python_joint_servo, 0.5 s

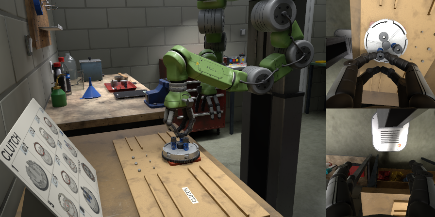R joints -48 -53 22 145 116 153 74, 149 -121 56, 0 0 -100, 0 100 0, 126, tips 18 -74 147, 18 74 147, -18 74 147, -18 -74 147. L joints -8 -35 83 65 62 -150 -108, 425 146 93, 0 0 -100, 100 3 0, 14, tips 19 14 146, 18 -16 147, -18 -6 144, -18 6 143. Torso joints 731. Base. Camera 819 993 430, -36 -90 -26, -92 38 -4
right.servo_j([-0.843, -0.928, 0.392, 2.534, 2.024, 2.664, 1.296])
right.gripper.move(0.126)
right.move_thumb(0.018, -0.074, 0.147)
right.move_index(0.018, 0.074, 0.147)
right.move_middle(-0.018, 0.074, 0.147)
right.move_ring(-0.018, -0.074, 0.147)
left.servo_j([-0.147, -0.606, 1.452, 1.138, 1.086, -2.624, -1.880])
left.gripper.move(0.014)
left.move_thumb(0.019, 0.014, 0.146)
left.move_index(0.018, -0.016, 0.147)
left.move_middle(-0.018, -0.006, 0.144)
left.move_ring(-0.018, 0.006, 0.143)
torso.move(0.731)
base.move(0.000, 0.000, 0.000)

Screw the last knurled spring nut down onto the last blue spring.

left.servo_j([-0.127, -0.622, 1.361, 1.292, 1.197, -2.754, -2.851])
left.gripper.move(0.000)
left.move_thumb(0.019, 0.008, 0.144)
left.move_index(0.018, -0.005, 0.143)
left.move_middle(-0.018, -0.003, 0.143)
left.move_ring(-0.018, 0.003, 0.142)
